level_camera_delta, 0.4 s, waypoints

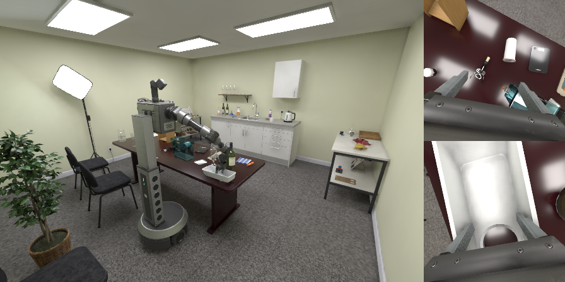R 69 838 1585, -20 97 17, 66 0 75, 92. L -602 443 2371, 17 93 34, 90 0 -44, 110. Base. Camera 1634, 0 29 96, 100 1 0

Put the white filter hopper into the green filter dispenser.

R492468504500500500503 L500500500
